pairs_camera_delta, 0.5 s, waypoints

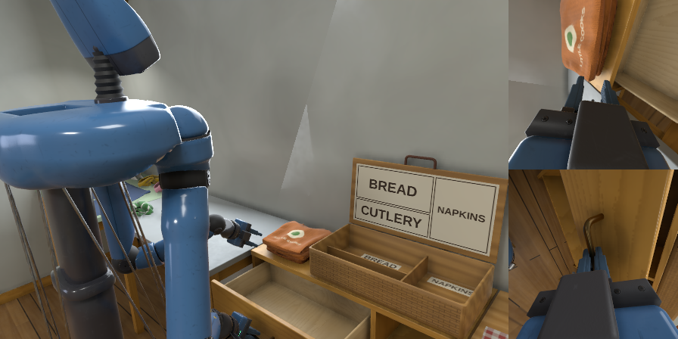R -1 549 1204, 58 47 67, 42 -87 24, 10. L 6 275 1434, 65 36 67, -37 92 -14, 35. Base. Camera 1547, -7 -96 -27

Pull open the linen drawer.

R: position x=-8 y=+2 z=-7 rotation rx=-1.9 ry=-0.3 rz=+1.7 grip=-9 | L: position x=+0 y=+0 z=+0 | base forward=+0 left=+0 turn_left=+0.0
